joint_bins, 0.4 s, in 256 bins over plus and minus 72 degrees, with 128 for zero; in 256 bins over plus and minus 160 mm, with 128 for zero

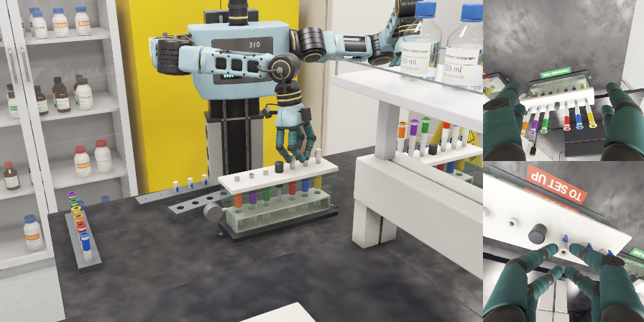R joints 97 3 -97 64 96 -77 -67, 552 55 179, 13 13 -98, -60 80 2, 14, tips 19 -15 130, 19 15 130, -19 8 128, -19 -9 129. L joints 128 107 -95 121 93 -108 -75, 340 462 292, 26 0 -97, 0 100 0, 112, tips 19 66 131, 19 -66 131, -19 -66 131, -19 66 131. Torso joints 687. Base. Camera 1608 -273 615, -91 16 -38, 18 98 -3

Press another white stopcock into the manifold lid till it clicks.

128 128 128 128 128 128 128 41 128 126 129 128 128 129 128 133 130 128 123 130 128 128 128 128 128 128 128 255 128 128 128 128 128 128 128 128 128 128 128 128 128 128 128 128
